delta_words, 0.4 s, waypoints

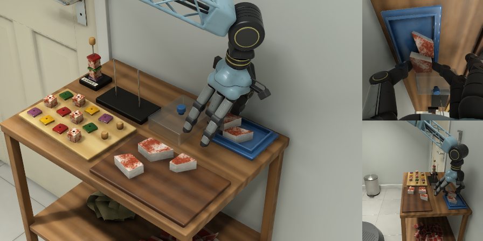R 120 908 1230, -10 99 12, -72 1 -69, 44, tips 0 -35 176, 30 105 171, 0 32 178, -30 106 170. Camera 967, 0 60 80, 100 -1 0

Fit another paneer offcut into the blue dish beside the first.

R left 3 down 14 near 2 tipaway 0 close 15t500505499i500500500m500492498r500500500
